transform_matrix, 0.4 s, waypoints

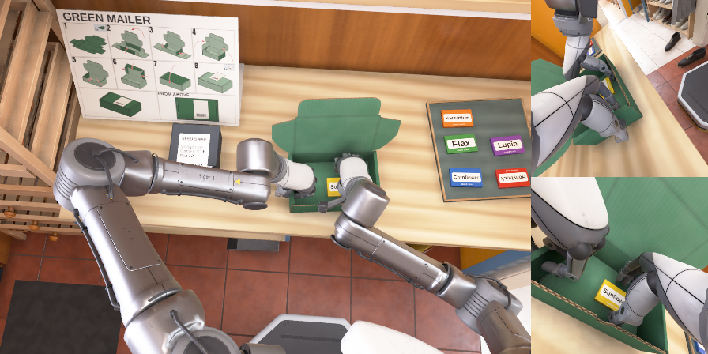R 545 -13 28, 0 -1 -100, 100 9 0, 64, tips 12 10 134, 25 91 135, 6 91 136, -11 91 132. L 505 107 38, -1 9 -100, -10 99 9, 0, tips 17 -35 122, 20 -55 122, 7 -48 68, -11 -47 61. Base. Camera 128 144 1246, 33 3 -94, 7 -100 -1
right matrix: -0.088 0.996 -0.002 0.545 0.996 0.088 -0.005 -0.013 -0.005 -0.002 -1.000 0.028; gripper: 0.064; thumb: 0.012 0.010 0.134; index: 0.025 0.091 0.135; middle: 0.006 0.091 0.136; ring: -0.011 0.091 0.132
left matrix: -0.995 -0.104 -0.009 0.505 -0.105 0.991 0.087 0.107 -0.001 0.087 -0.996 0.038; gripper: 0.000; thumb: 0.017 -0.035 0.122; index: 0.020 -0.055 0.122; middle: 0.007 -0.048 0.068; ring: -0.011 -0.047 0.061
base: 0.000 0.000 0.000

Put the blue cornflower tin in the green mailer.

right matrix: -0.089 0.996 -0.001 0.543 0.996 0.089 -0.005 -0.044 -0.004 -0.002 -1.000 0.088; thumb: 0.012 0.011 0.134; middle: 0.006 0.092 0.136
left matrix: -0.995 -0.103 -0.009 0.505 -0.103 0.990 0.091 0.107 0.000 0.092 -0.996 0.038; thumb: 0.018 -0.057 0.112; index: 0.024 -0.035 0.108; ring: -0.011 -0.046 0.061
